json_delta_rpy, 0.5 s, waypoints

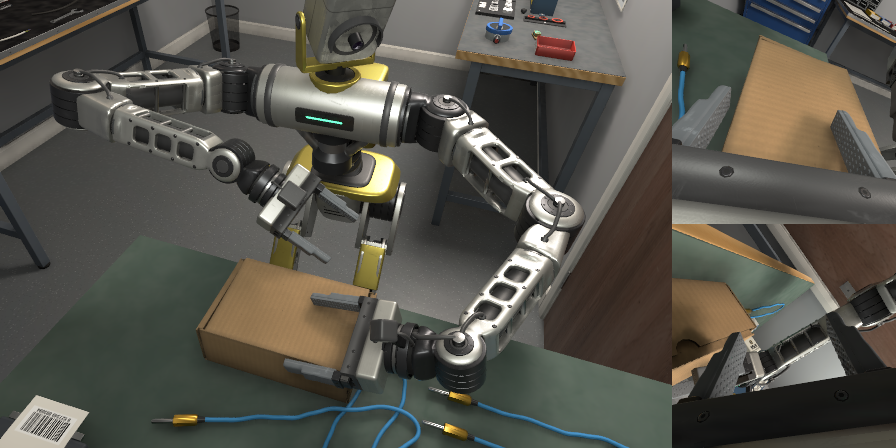R 352 93 977, 12 90 -43, -87 31 39, 75. L 524 98 950, -10 -96 -26, -98 5 17, 94. Base. Camera 874 210 1495, -72 -16 -68, -26 96 4

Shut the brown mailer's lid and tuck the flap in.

{"right": {"position": {"x": 0.8, "y": -0.4, "z": -0.1}, "rotation": {"roll": -0.2, "pitch": -0.2, "yaw": 0.0}}, "left": {"position": {"x": -0.8, "y": 0.5, "z": -5.5}, "rotation": {"roll": 0.0, "pitch": -4.6, "yaw": 0.0}}}
